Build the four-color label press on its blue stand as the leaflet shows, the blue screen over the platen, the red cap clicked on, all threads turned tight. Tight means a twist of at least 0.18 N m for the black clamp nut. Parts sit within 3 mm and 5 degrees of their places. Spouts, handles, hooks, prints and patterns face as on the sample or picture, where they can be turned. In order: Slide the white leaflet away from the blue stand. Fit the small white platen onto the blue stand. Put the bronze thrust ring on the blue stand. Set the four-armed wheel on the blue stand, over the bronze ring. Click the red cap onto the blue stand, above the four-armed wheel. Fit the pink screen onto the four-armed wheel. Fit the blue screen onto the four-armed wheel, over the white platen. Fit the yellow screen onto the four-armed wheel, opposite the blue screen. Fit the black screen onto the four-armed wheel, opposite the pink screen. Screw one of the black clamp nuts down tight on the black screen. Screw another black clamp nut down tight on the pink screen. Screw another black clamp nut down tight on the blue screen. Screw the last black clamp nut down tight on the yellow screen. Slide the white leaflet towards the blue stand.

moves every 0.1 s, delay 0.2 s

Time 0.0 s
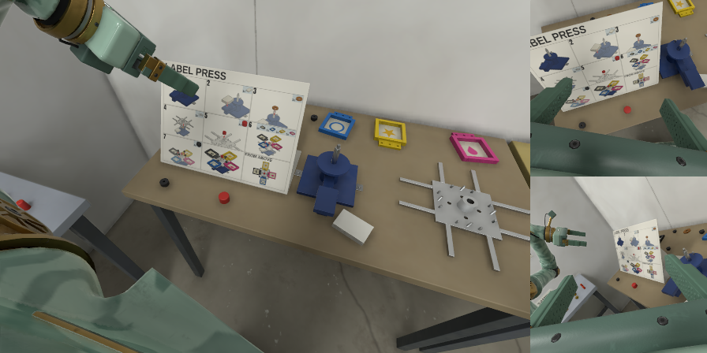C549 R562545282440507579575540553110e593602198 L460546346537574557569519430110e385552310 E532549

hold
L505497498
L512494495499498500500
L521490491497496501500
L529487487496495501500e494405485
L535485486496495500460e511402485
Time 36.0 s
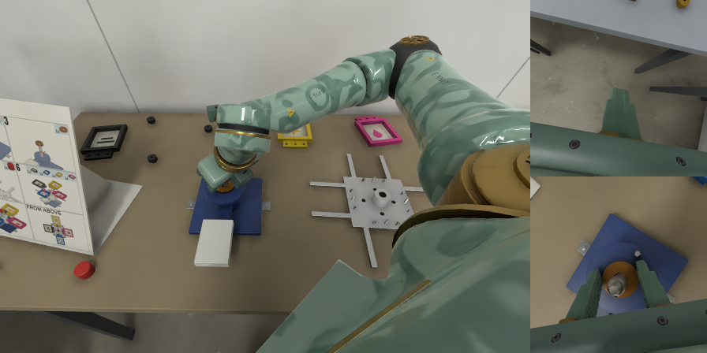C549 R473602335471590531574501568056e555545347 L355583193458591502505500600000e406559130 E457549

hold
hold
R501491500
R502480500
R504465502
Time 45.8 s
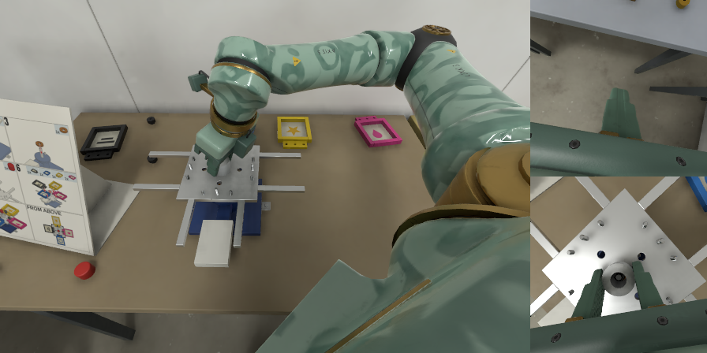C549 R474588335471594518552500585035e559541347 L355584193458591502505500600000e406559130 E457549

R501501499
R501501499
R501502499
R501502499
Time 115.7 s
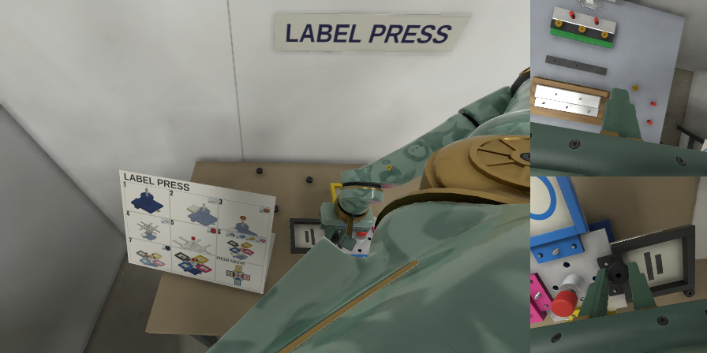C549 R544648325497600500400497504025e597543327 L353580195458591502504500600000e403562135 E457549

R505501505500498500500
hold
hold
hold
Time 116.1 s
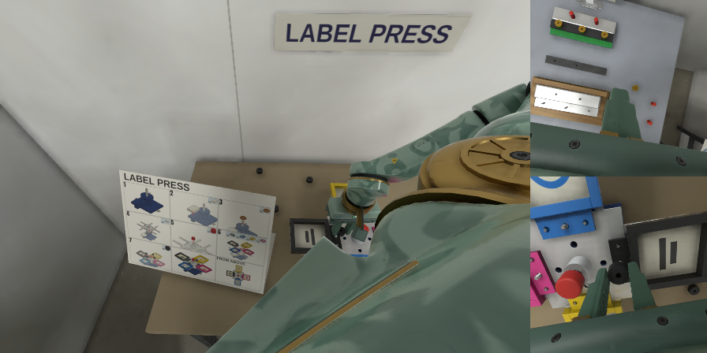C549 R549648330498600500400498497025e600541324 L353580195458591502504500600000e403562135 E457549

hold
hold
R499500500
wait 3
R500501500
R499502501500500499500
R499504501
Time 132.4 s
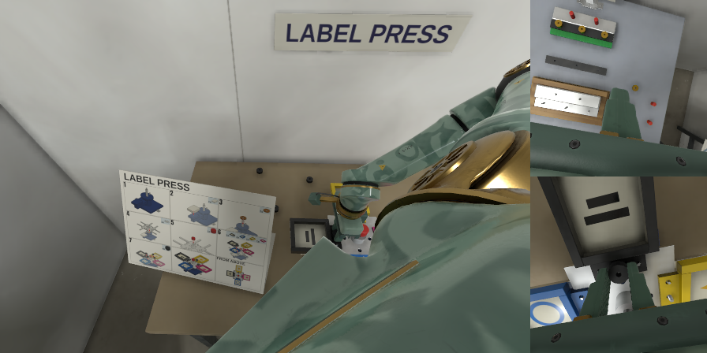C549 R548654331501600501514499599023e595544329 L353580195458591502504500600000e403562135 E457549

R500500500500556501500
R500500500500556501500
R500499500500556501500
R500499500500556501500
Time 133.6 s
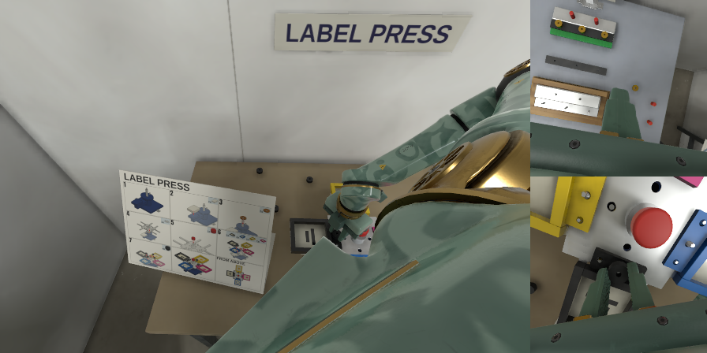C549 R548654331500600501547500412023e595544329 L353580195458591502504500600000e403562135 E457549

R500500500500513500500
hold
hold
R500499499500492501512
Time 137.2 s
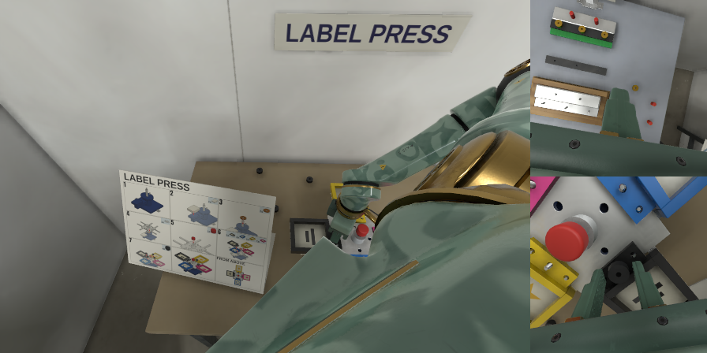C549 R548654331500600501450501414035e595544329 L353580195458591502504500600000e403562135 E457549

hold
R500500500500502500465
R500500500500508500500
R500500500500518500500
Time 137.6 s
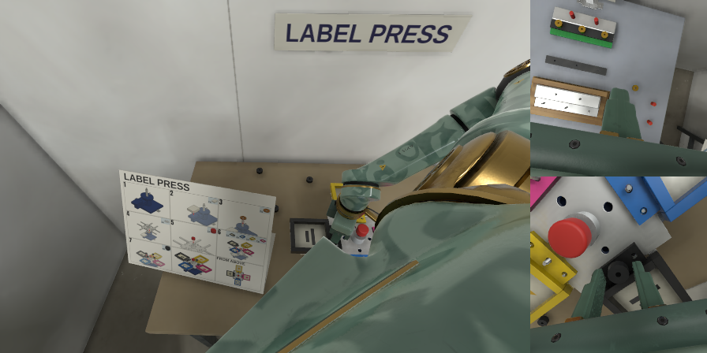C549 R548654331500600501453501412035e595544329 L353580195458591502504500600000e403562135 E457549

R500500500500534500500
R500500500500548500500
R500500500500555501500
R500500500500556501500
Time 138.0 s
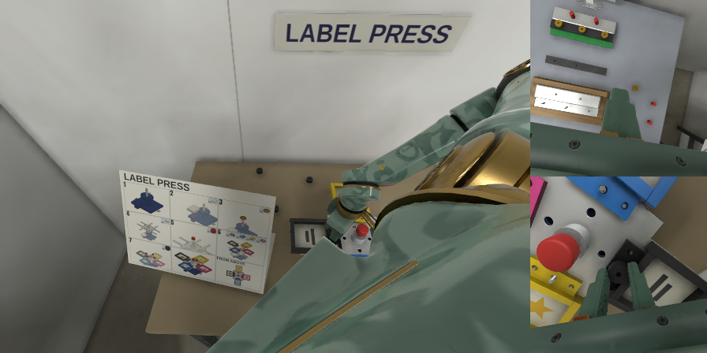C549 R548654331500600501424501436024e595544329 L353580195458591502504500600000e403562135 E457549

R500500500499556501500
R500500500499556501500
R500500500499556501500
R500500500500556501500
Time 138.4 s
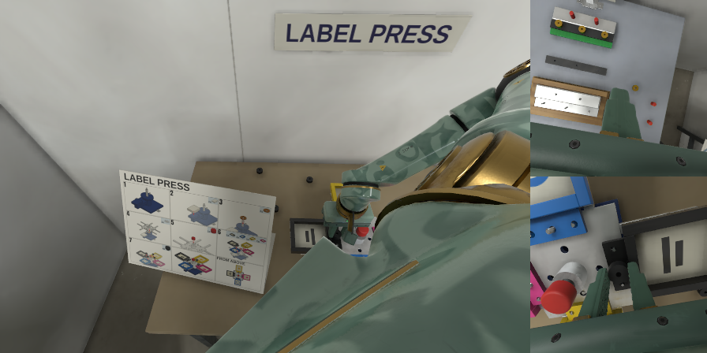C549 R548654331500600501401500514024e595544329 L353580195458591502504500600000e403562135 E457549

R500500500500556501500
R500499500500556501500
R500499500500556501500
R500499500500556501500
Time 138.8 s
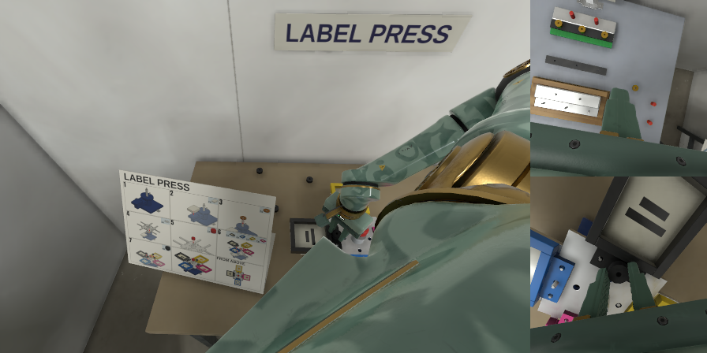C549 R548654331500600501444500583024e595544329 L353580195458591502504500600000e403562135 E457549

R500499500500556500500
R500499500500556500500
R500499500500555500500
R500499500500556500500
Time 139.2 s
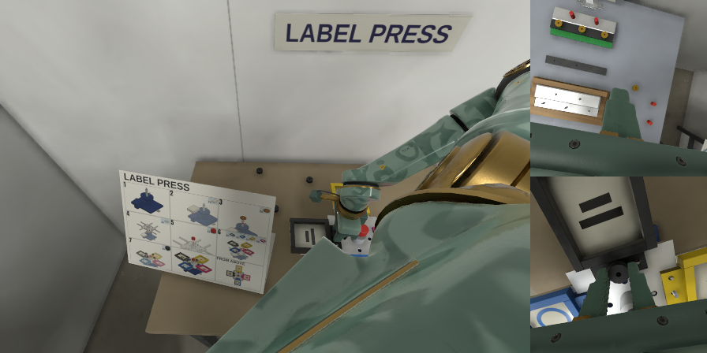C549 R548654331500600501524499597024e595544329 L353580195458591502504500600000e403562135 E457549

R500499500500556501500
R500499499500556501500
R500499499499556501500
R500499499499556500500
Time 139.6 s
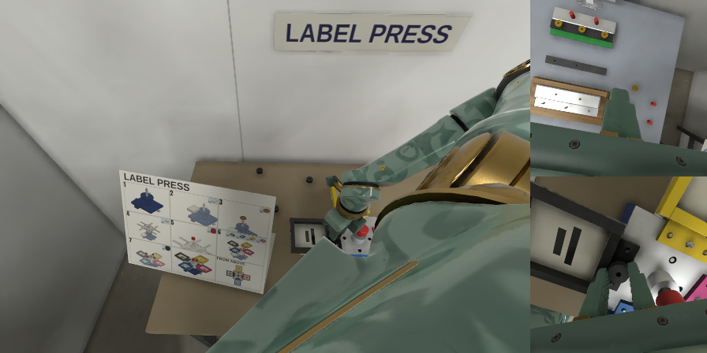C549 R548654331500600501588499547024e595544329 L353580195458591502504500600000e403562135 E457549

R500499500499556500500
R500499500499554501500
R500499500500545501500
R500500500500534500500
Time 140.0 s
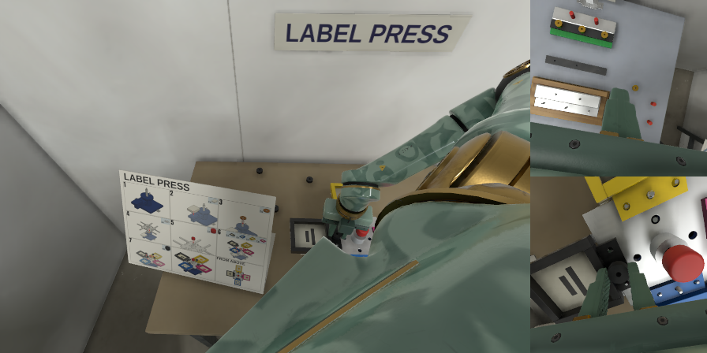C549 R548654331500600501594500466024e595545329 L353580195458591502504500600000e403562135 E457549

R500500500500528500500
R500499500500528501500
R500499500500528501500
R500499500500527501500
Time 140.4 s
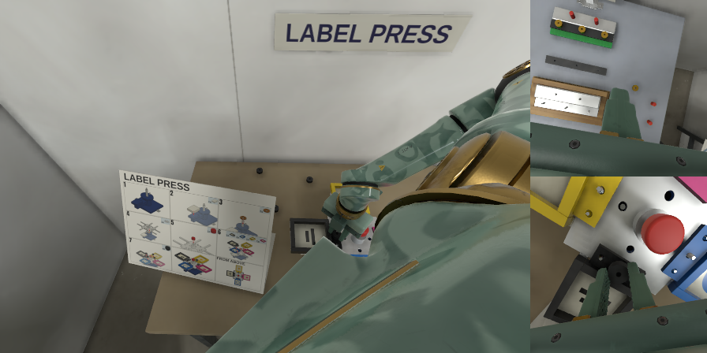C549 R548654331501600501565500424024e595545329 L353580195458591502504500600000e403562135 E457549

R500499500500527501500
R500499500500527501500
R500500500500525500500
R500500500500520500500
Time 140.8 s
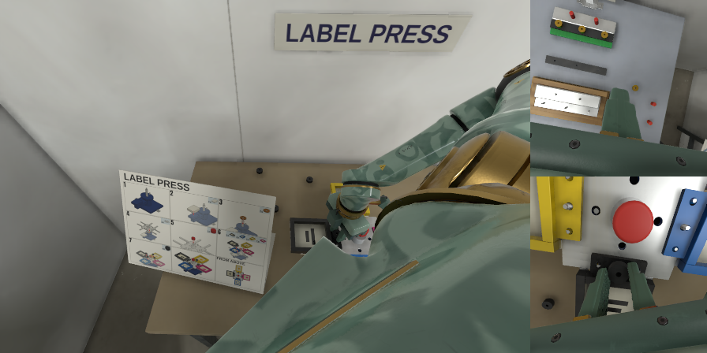C549 R548654331500600500529500404024e595544329 L353580195458591502504500600000e403562135 E457549

R500500500501511500500
hold
hold
R500499499501492500511
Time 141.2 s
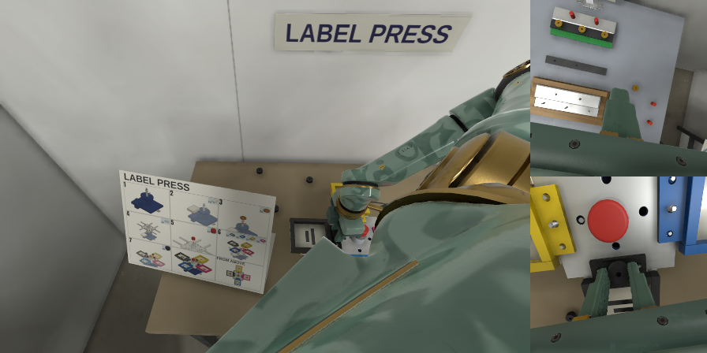C549 R548654331500600500505500400024e595545329 L353580195458591502504500600000e403562135 E457549

R500499499501481500500
R500499500501465500500
R500499501501452500500
R500499501501446500500
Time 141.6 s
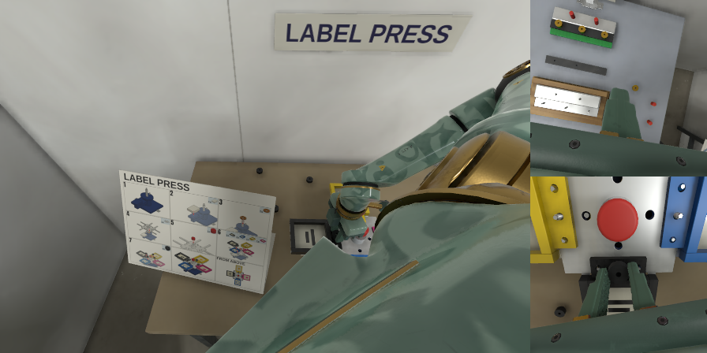C549 R548654331500600501525500403024e595545329 L353580195458591502504500600000e403562134 E457549

R501499500501444500500
R501499500500444500500
R500500500500445500500
R499500500501452500500
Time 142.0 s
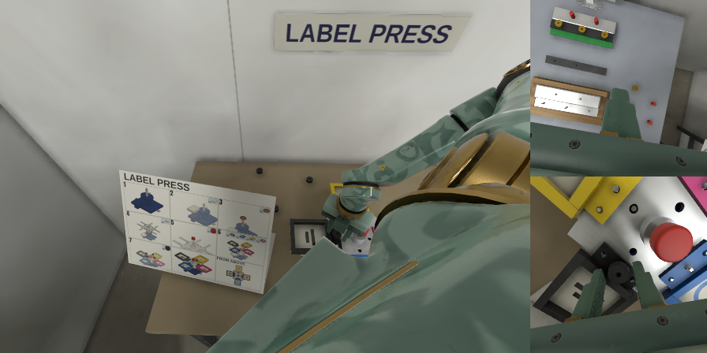C549 R548654331500600501587500451035e595544329 L353580195458591502504500600000e403562135 E457549

R500500500501460500500
R500499500500464500500
R500500500500467500500
R500500500500472500500
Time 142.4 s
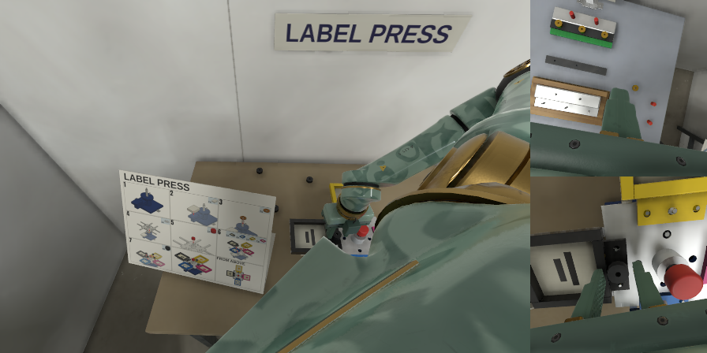C549 R548654331500600501599500517035e595544329 L353580195458591502504500600000e403562135 E457549

R500501500500480500465
R500500500500496500500
R500500500500512500500
R500500500500523500500
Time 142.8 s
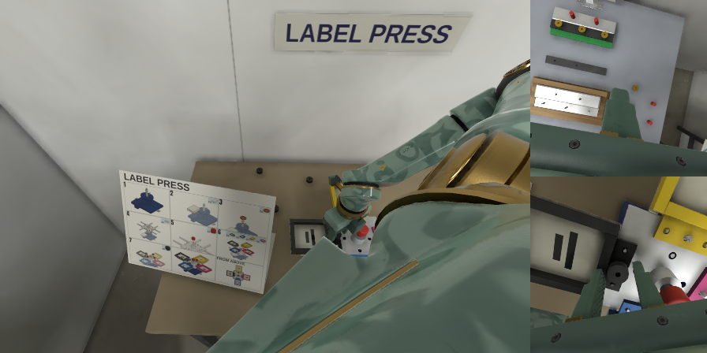C549 R548655331500600501587500550025e595544329 L353580195458591502504500600000e403562135 E457549

R500500500500527500500
R500500500500528500500
R500500500500528500500
R500500500500528500500
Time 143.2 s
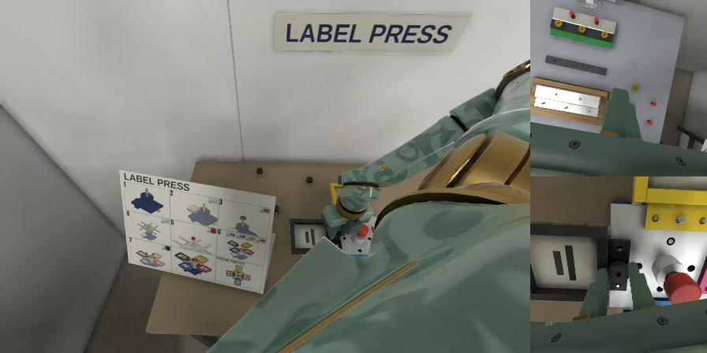C549 R548655331500600501598500519024e595545329 L353580195458591502504500600000e403562135 E457549

R500500500500527500500
R500499500500528501500
R500499499499527501500
R500500499499520500500
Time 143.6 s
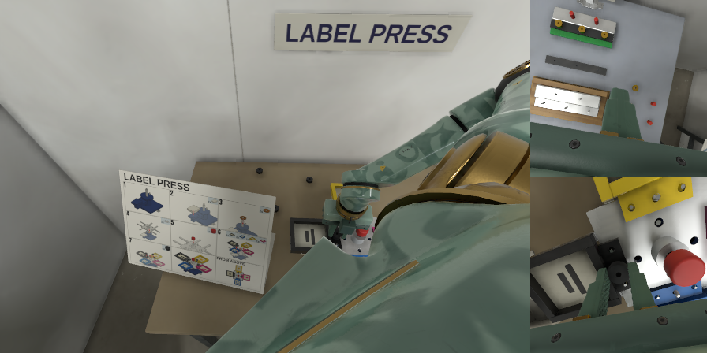C549 R548655331500600501597500477024e595545329 L353580195458591502504500600000e403562135 E457549

R500499499500514500500
R501499500500511500500
R501499500500510500500
R501499500500510500500
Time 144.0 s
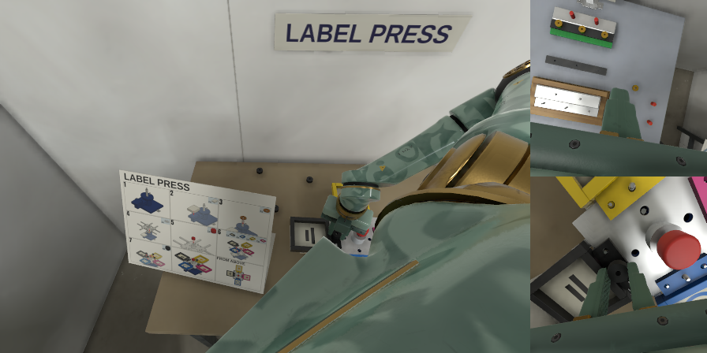C549 R548655331500600501588501452023e595545329 L353580195458591502504500600000e403562135 E457549

R501499499500510500500
R501499499500510500500
R502499499500510500500
R500500500500498500500
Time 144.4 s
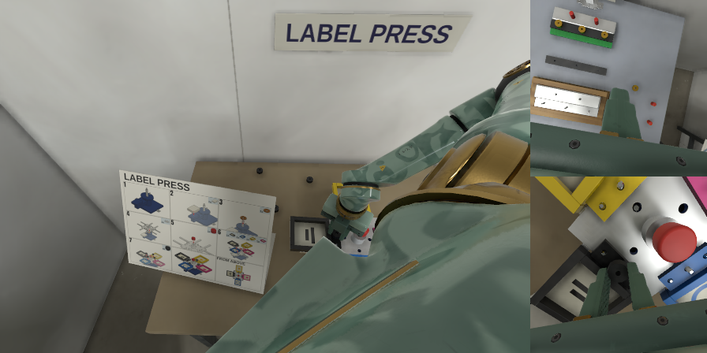C549 R548655331500600501580501441023e595545329 L353580195458591502504500600000e403562134 E457549

hold
hold
hold
hold
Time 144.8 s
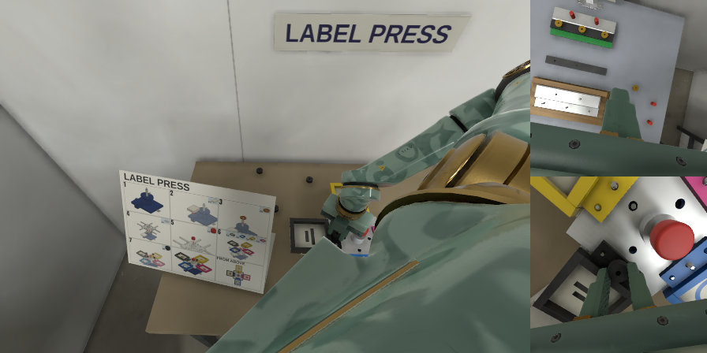C549 R547655331500600501580501440023e595545329 L353580195458591502504500600000e403562135 E457549

R501500501500499500513
hold
hold
hold
hold
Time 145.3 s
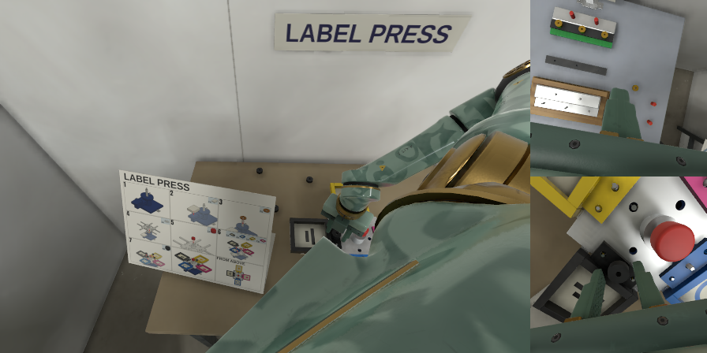C549 R548655331500600501580501440036e595545329 L353580195458591502504500600000e403562135 E457549

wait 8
R500499500
hold
hold
hold
Re500500500
Re500500500
R500500500501500500500e500500500
Re529534460
R500500500e535546446
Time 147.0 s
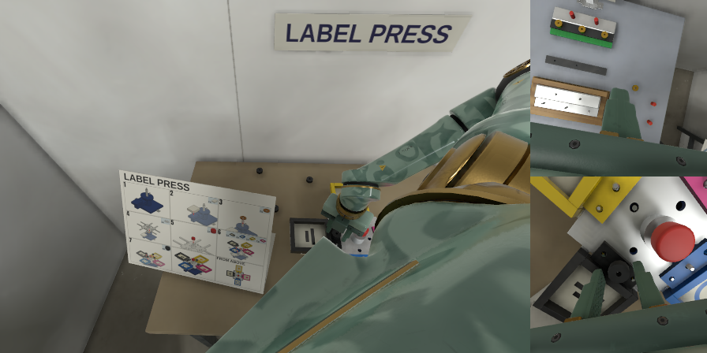C549 R548654331500600501580501441036e595544329 L353580195458591502504500600000e403562135 E457549

Re541550432
R513496509e541552423
Re534550422
Re518537440
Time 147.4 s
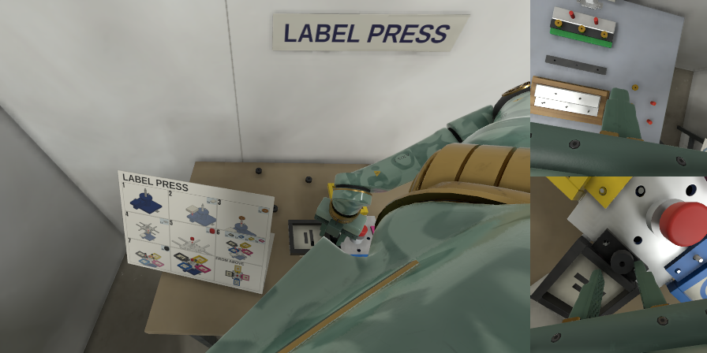C549 R542656328499600500583501444039e596553324 L353580195457590502504500600000e401562135 E457549

Re504521471
hold
hold
R498499500
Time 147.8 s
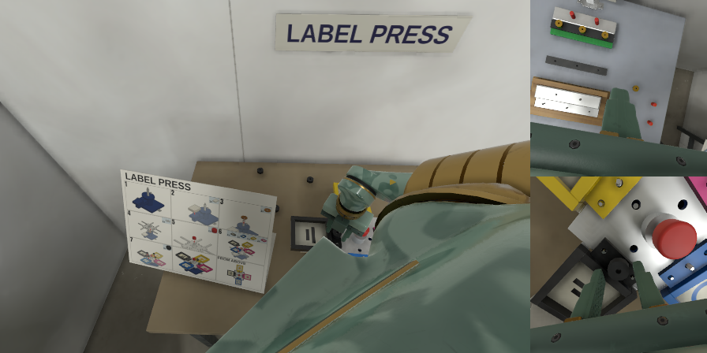C549 R548655331500600501580501440036e606569301 L353580195458591502504500600000e403562135 E457549

hold
R500497500
R501491501
R499484503500498500500
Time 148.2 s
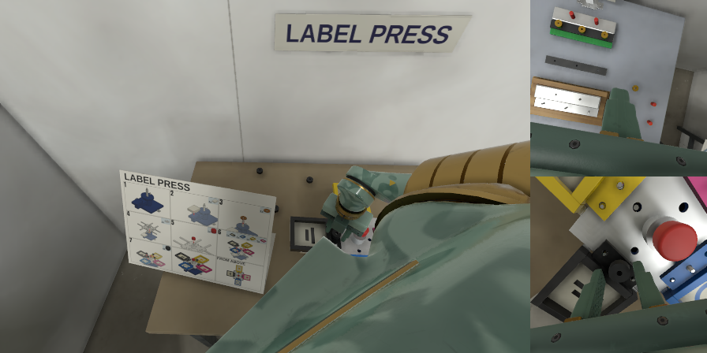C549 R548655331500600501580501440036e607570300 L353580195458591502504500600000e403562135 E457549

R494480508500494500500
R489481517500488500500
R480487530500479500500
R474493540499472500510
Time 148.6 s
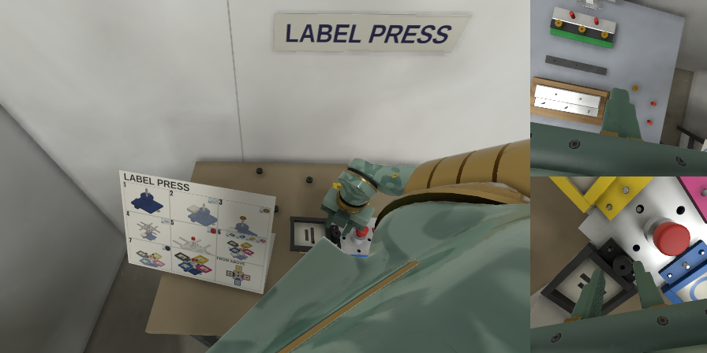C549 R547649333499600501583501444036e607566303 L353580195458591502504500600000e403562135 E457549

R473492544500467499500e473492543
R474489543501463500500e474503530
R474484538500457500500e476508523
R474480535500452500500
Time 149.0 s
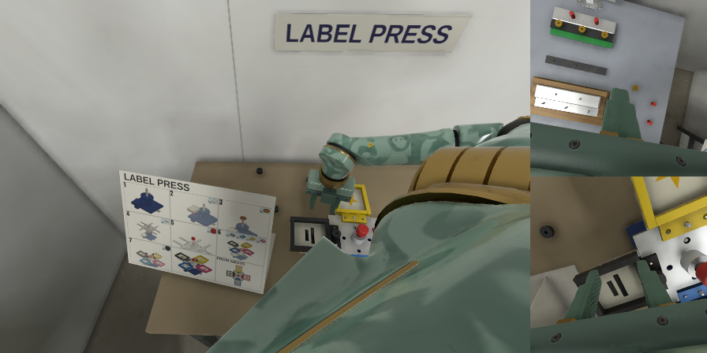C549 R537644348500600501598500480046e598561320 L353580195458591502504500600000e403562134 E457549

R475477533501448500500
R477476530501447500500
R478475527500448500500
R479474526500448500500
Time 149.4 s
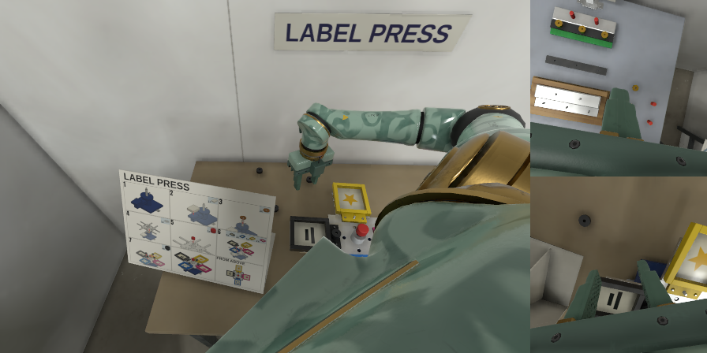C549 R526636364500600500588500547046e588564330 L353580195458591502504500600000e403562135 E457549

R479474526501447500500
R479475526501447500500
R479474526500447500500
R479474526500447500500
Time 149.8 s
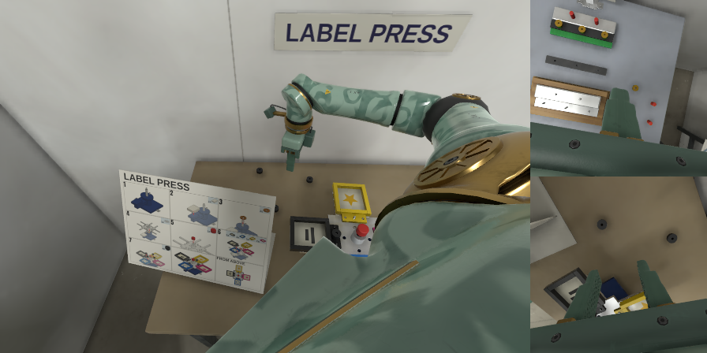C549 R517625375500600500529500596046e578563337 L353580195458591502504500600000e403562135 E457549

R480475526501448500500
R480475525501448500500
R481476524500450499500
R483478522500454499500
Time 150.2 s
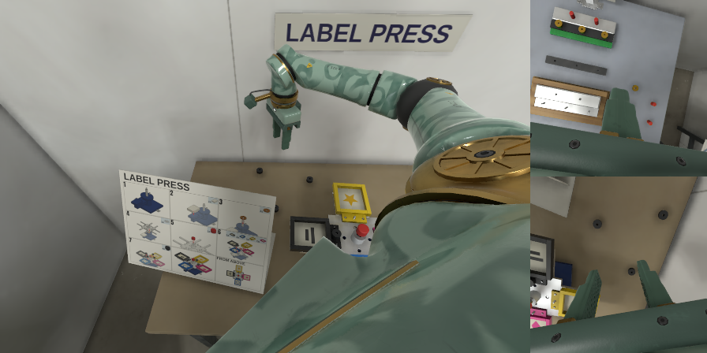C549 R508615386500600500453500588046e567559344 L353580195458591502504500600000e403562134 E457549

R485481518501462500500
R488485514501470500500
R493490509500479500500
R496494506500487500500
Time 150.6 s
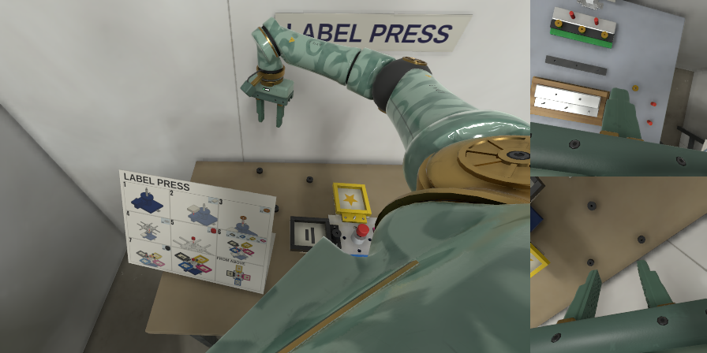C549 R501605395500600500408500540046e556553349 L353580195458591502504500600000e403562134 E457549

R498497503500494500500
hold
hold
hold
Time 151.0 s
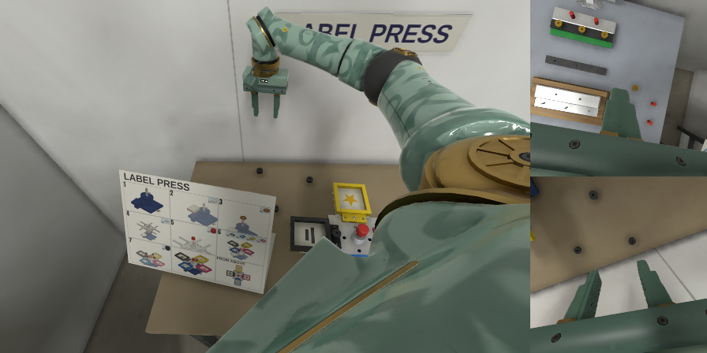C549 R498602399500600500402500519046e552550350 L353580195458591502504500600000e403562135 E457549

R500502500 L500502500
R500506500e501501501 L500506500e500503499
R500511500e502504502 L500511500e500507498
R501516500e502510502 L500515500e500513499
R500520500e502515501 L500519500e501517499
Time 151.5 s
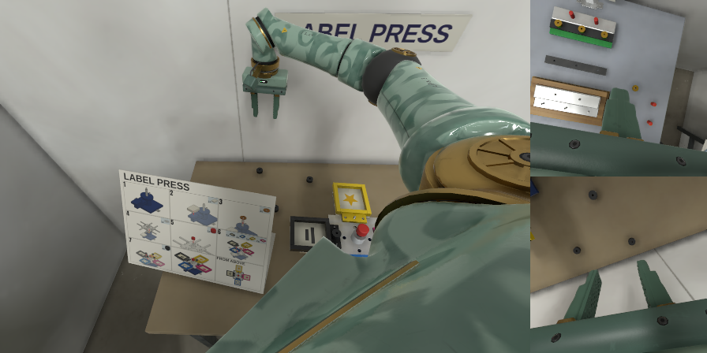C549 R498603398500600500402500519046e552550350 L353580195458591502504500600000e403562134 E457549

R500524500e502518502 L500524500e502520499
R500526500e502521502 L500526500e502523500
R501524500e502521502 L500525500e501523500
R500523500e502521502 L501524500e501523500
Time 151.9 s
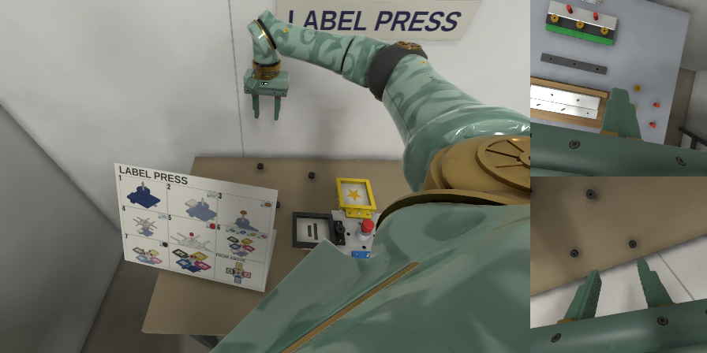C549 R499604398500600500402500519046e553548350 L354581194458591502504500600000e404561133 E457549

R500522499e501520502 L501522500e500522501
R500520499e501519502 L500519500e500520501
R500518500e501517502 L500518499e499518501
R500519500e501519502 L500520499e500520501
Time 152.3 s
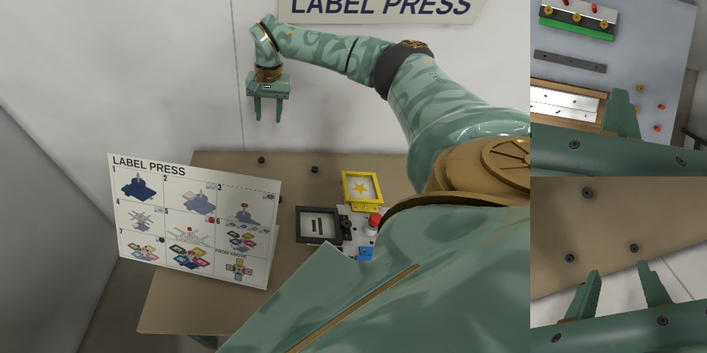C549 R500605396500600500402500519046e555547349 L356582193458591502504500600000e406561131 E457549

R501522500e501520502 L500521500e500521501
R501521500e501519502 L500520500e500520501
R500519500e501519503 L500519500e500520501
R500519500e501520503 L500520500e500521501
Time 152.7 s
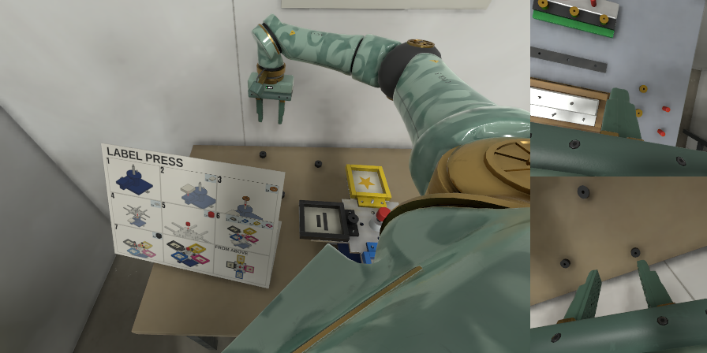C549 R502605395500600500402500519046e557547349 L357582191458591502504500600000e408561130 E457549

R500521500e501521503 L500521500e500522501
R500523499e502521503 L500522500e501523501
R500521499e502521503 L501522499e501522501
R501521500e502522503 L501522499e501522501
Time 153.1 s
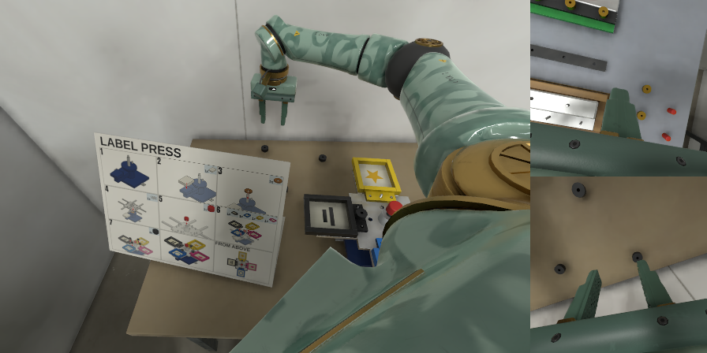C549 R504605393500600500402500519046e560546348 L359582189458591502504500600000e410561128 E457549

R501522500e502522503 L500522500e500522502
R500522500e501522503 L500522500e500522502
R500522500e502522503 L500522499e501522501
R501520499e502521503 L501520499e501521501
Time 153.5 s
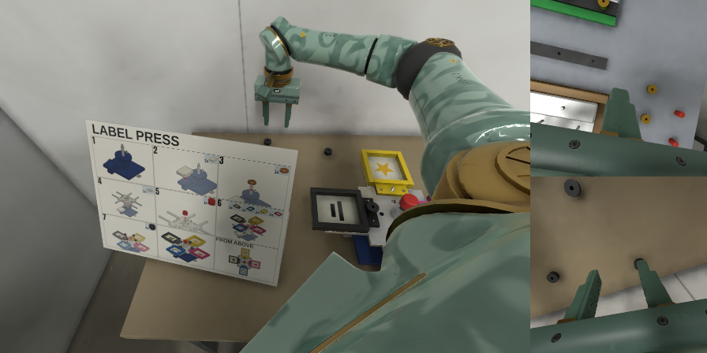C549 R506604390500600500402500519046e563545346 L361581187458591502504500600000e413561126 E457549

R501517499e503520503 L501517500e500519501
R500511500e502516502 L500512500e500514501
R500506500e501509501 L500507499e501507500
Re501503500 Le501501499
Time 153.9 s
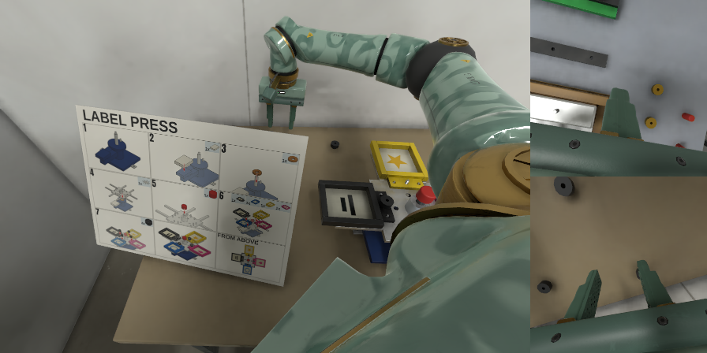C549 R509603387500600500402500519046e567545345 L364580184458591502504500600000e416560123 E457549

R501500499
hold
hold
hold
